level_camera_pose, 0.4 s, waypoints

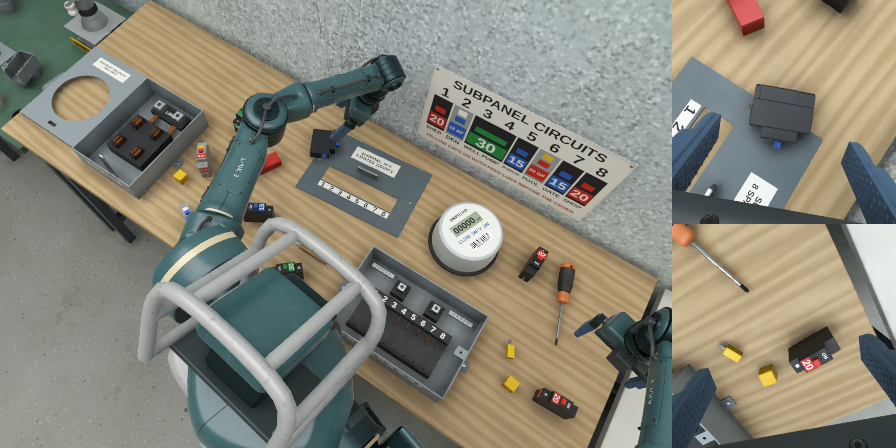R 518 955 169, 0 100 1, 62 0 -78, 110. L 18 1025 759, -50 86 5, 15 2 99, 93. Base. Camera 1977, 1 91 42, 100 -1 0
R629739292500600501562500422110 L504756440450586505515502599093 B500500500

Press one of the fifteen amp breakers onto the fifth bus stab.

L504772440449586506512500599093
